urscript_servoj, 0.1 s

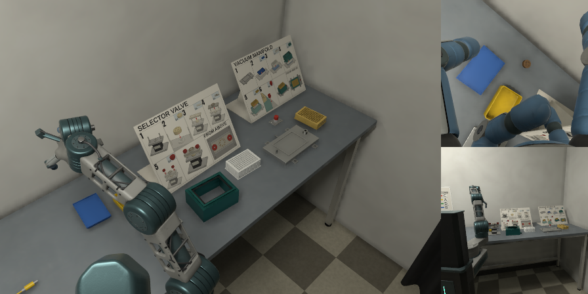R joints 11 -45 17 60 32 66 78, 704 173 303, 57 12 -81, 21 -98 0, 110, tips 0 -64 158, 100 0 155, 0 64 158, 24 0 98. Torso joints 516. Base. Camera -272 119 1131, 67 -31 -67, -42 -91 1
servoj([0.1903, -0.7782, 0.2968, 1.0473, 0.5579, 1.1467, 1.3618])
rq_move(81)
set_thumb([0.000, -0.064, 0.158])
set_index([0.100, 0.000, 0.155])
set_middle([0.000, 0.064, 0.158])
set_ring([0.024, 0.000, 0.098])
set_torso([0.516])
set_base([0.000, 0.000, 0.0000])

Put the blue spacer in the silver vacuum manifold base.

servoj([0.2531, -0.8521, 0.2953, 1.1115, 0.5083, 1.0923, 1.4298])
set_thumb([0.000, -0.064, 0.157])
set_middle([0.000, 0.065, 0.158])
